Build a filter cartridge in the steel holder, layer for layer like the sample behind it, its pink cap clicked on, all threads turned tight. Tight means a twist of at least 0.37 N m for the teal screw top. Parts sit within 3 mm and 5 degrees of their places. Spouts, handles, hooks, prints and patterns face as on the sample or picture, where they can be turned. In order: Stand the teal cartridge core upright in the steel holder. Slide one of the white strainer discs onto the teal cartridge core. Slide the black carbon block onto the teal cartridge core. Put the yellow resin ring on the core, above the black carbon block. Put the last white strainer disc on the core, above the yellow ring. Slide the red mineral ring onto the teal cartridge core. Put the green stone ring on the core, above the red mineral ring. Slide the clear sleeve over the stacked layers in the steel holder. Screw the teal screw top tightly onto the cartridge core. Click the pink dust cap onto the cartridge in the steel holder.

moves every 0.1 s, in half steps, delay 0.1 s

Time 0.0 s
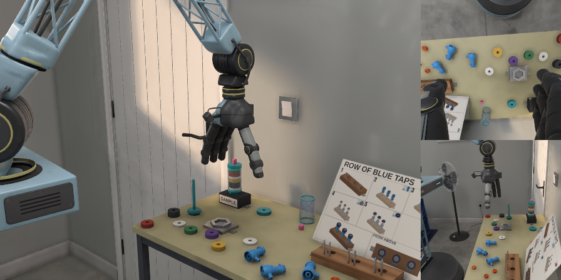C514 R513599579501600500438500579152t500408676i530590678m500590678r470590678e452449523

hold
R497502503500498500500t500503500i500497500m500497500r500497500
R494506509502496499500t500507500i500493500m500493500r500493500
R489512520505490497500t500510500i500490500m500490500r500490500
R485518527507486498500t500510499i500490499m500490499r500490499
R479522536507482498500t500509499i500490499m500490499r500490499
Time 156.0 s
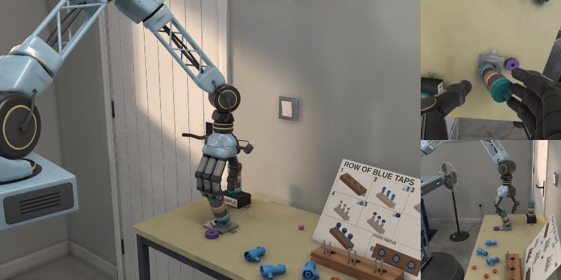C514 R505630615496600498437496423070t500453676i530545678m500546678r470543677e432477594

Rm500486500r500500501
hold
Rr500501501
Rr500502500
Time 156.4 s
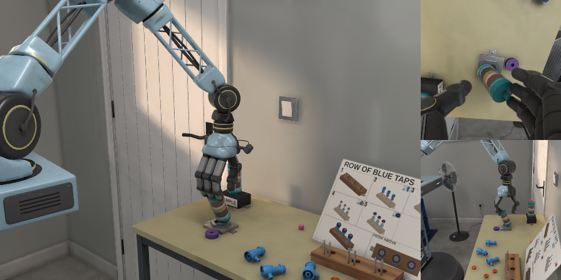C514 R505630615496600498437496423069t500453676i530545678m500545678r470542678e432477595

hold
Rr500502500
Rt500501500m500495500r500499500
R501508504t500504500i500498500m500497500r500497500
Rt500510498i500495499m500494499r500494499
R501506504t500510498i500494499r500494499
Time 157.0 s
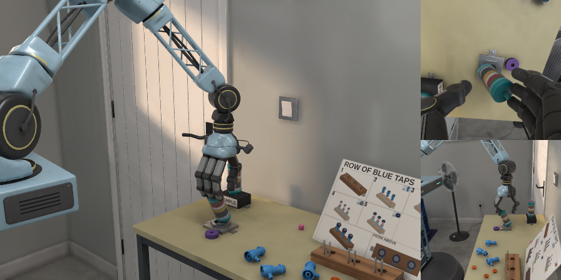C514 R505630615496600498437496423069t500454676i530544678m500547678r470543678e432477595

R501504504t500510498i500494499m500490499r500493499
R503504505t500509499i500494500m500489500r500492499
Rt500507499r500492499
R501504502t500505499i500496500m500490500
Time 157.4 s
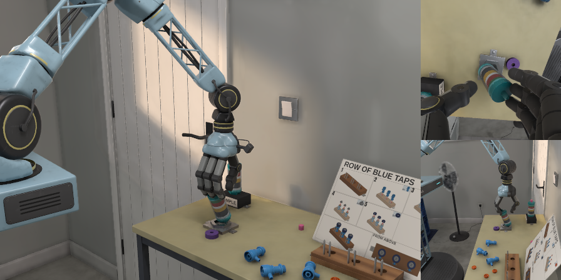C514 R505629615497600498437496423056t500465674i530538677m500544677r470540678e432477594

R501506504t500501500i500499500m500493500r500496500
R501506504t500494502i500501501m500494501r500499501
R501506504t500496502m500501501r500501501
R501504502t500501501i500499500m500498500r500499500
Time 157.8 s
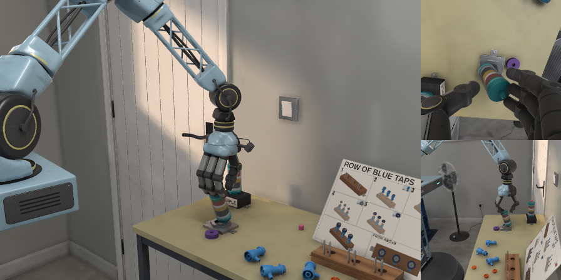C514 R506629615497600498437496423050t500467674i530535677m500541677r470537678e432477594

Rt500508499i500495499m500495500r500495499
Rt500514496i500492498m500491499r500491498
Rt500513497
R500506502t500492502i500502501m500492501r500498501
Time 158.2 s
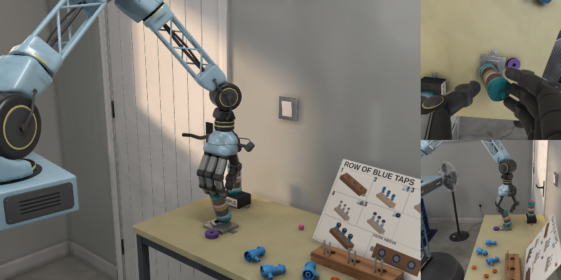C514 R506628616497600498437497423046t500471674i530532677m500540677r470536678e432477594

hold
Rt500488503m500493502
R501508504500498500500m500491501
R504508507500498502500i500501500m500490500
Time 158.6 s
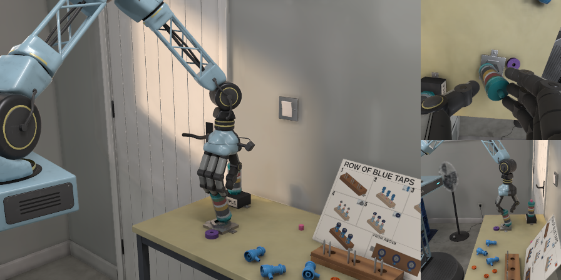C514 R506628616497600498437496423050t500466676i530533678m500539678r470534678e432476594

R506508510499498504500m500490500
R506510508m500489499
R506510508500500502500m500489499
R506510510498500501500m500489499
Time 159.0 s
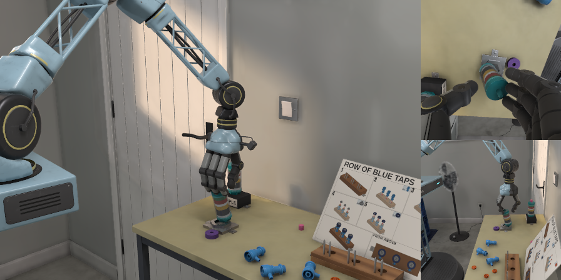C514 R507628617494600496437494423049t500464676i530534678m500537679r470534679e433478595

R507510512497498503500m500490499
R506510510
R507506506500498502500
R505506503499500504500m500498500
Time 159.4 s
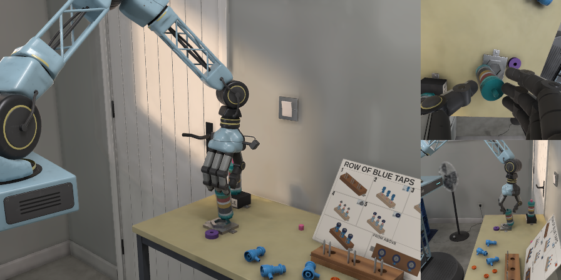C514 R509628619492599494437490423041t500464676i530534678m500529677r470534679e434481597

R503508503m500500501
Rm500502501
R498506500500498500500m500503501
R498506501m500503501
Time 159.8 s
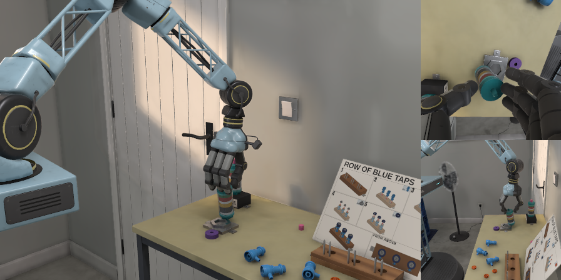C514 R510628619490599493437488423041t500464676i530534678m500529677r470534679e435482598

Rm500503501
Rm500503501
hold
hold
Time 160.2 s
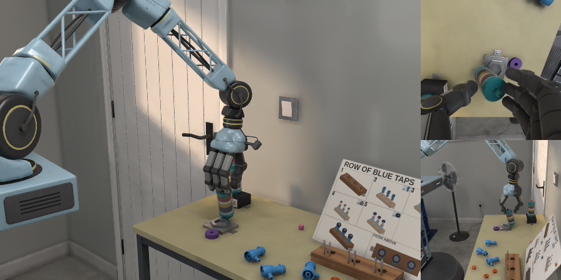C514 R509628619490599493437488423045t500464676i530534678m500533678r470534679e435483598

hold
hold
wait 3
Rm500500499
hold
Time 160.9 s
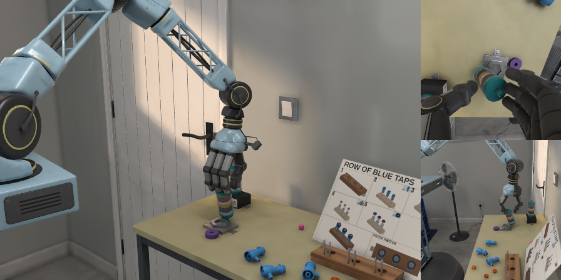C514 R509628619490599493438488423047t500464676i530534678m500534679r470534679e435483598

hold
R501500502498500500500
R501500504496500501500
R501500504
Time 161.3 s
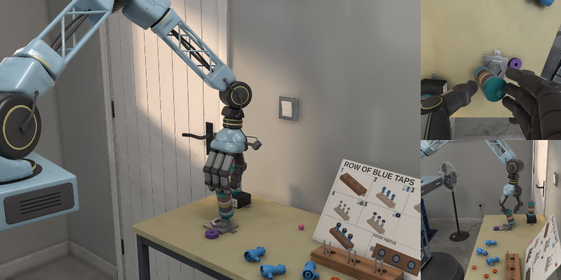C514 R509628620490599491438487423047t500464676i530534678m500534678r470534679e434484599

R501502502496500501500
R503500503498500501500
R502502507498500501500
R503500505498500501500
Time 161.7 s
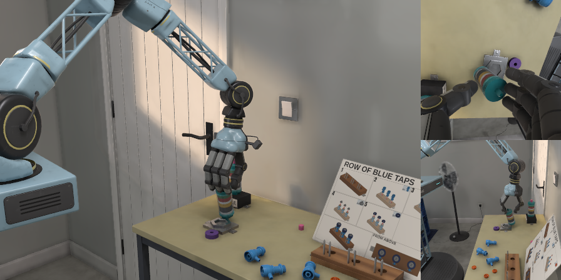C514 R510628620489599489438485423047t500464676i530534678m500535678r470534679e434485600

R501502504496500501500m500499501
R501502504496500501500
hold
Rm500498500
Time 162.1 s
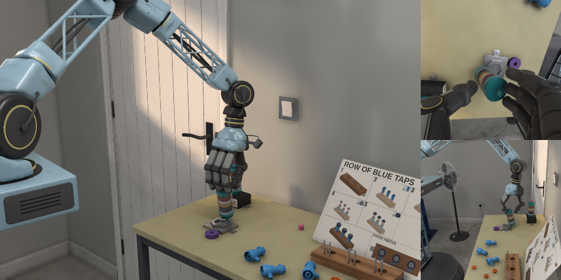C514 R510628621488598486438482424047t500464676i530534678m500535678r470534679e434487601

Rm500498500
hold
Rm500498500
R500502500500498500500
R498502501500492498500m500497500
R498502501500488498500
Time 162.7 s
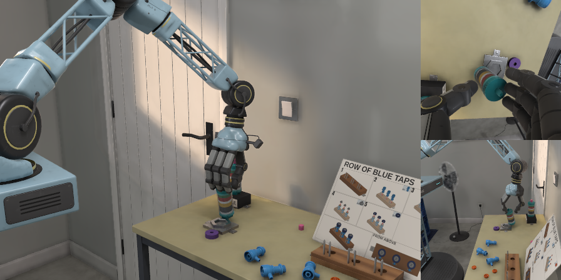C514 R510628621488598486439482423047t500464676i530534678m500535678r470534679e435487601

R496500501499488498500
R498502501499488498500
R495502503499488496500
R495502503501488496500
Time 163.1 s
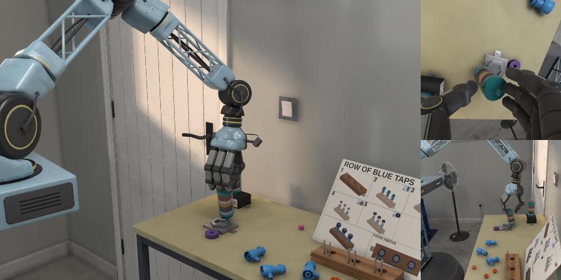C514 R509628622492598484446482418046t500464676i530534678m500533678r470534679e432486602

R495502503500488498500m500499499
R498502501499488498500
R498502501499488496500
R495500503499486496500
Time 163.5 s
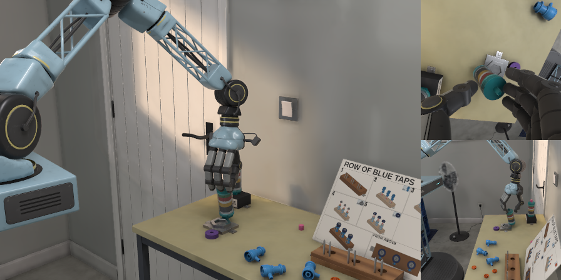C514 R509628622494598483452482414045t500464676i530534678m500533677r470534679e431486602

R495500503500486498500
R498502501500490498500m500500501
hold
Rm500500501
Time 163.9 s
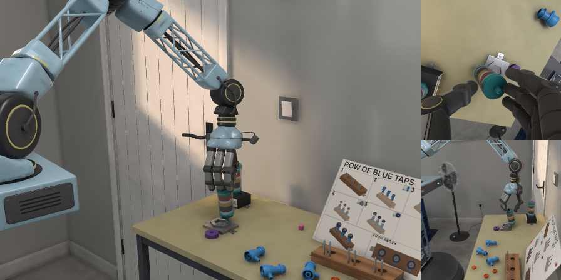C514 R508628622497598483459483411046t500464676i530534678m500534678r470534679e429485602

hold
hold
R500500500m500499500
R499498498
hold
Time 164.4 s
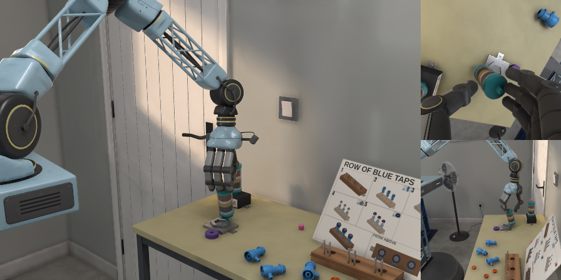C514 R508628622497598483459483411047t500464676i530534678m500535678r470534679e429485602

R499498496
R499500496
R498500493
hold
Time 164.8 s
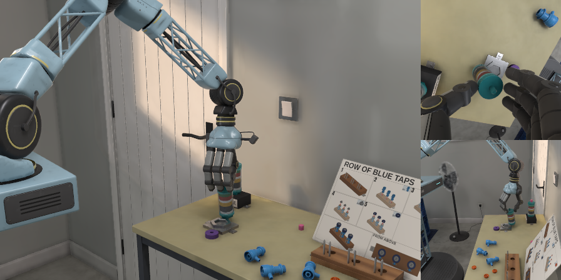C514 R507628621497598483458483411046t500464676i530534678m500534678r470534679e429484602

hold
hold
R500500498t500498500i500502500m500502500r500502500
R499498496m500501500
R498498493502500500500t500496500i500504500m500504500r500504500
